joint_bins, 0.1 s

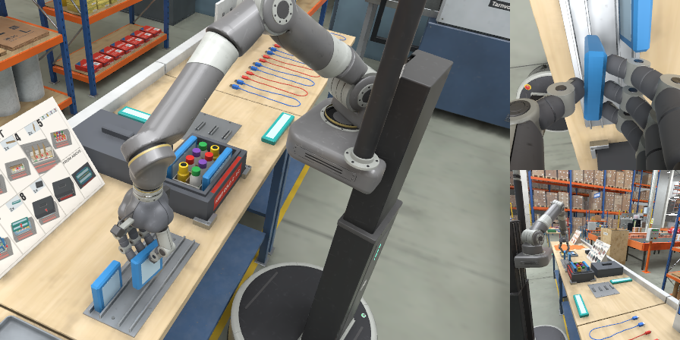R joints -61 49 23 83 -41 60 73, 228 621 149, 4 2 -100, 100 5 4, 17, tips 0 -22 176, 30 18 178, 0 18 178, -30 18 179. Torso joints 905. Base. Camera -308 1117 965, 39 -69 -61, -81 -57 12

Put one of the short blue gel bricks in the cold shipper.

135 116 126 144 134 121 138 4 128 128 128 128 128 128 128 128 128 128 128 128 128 128 128 128
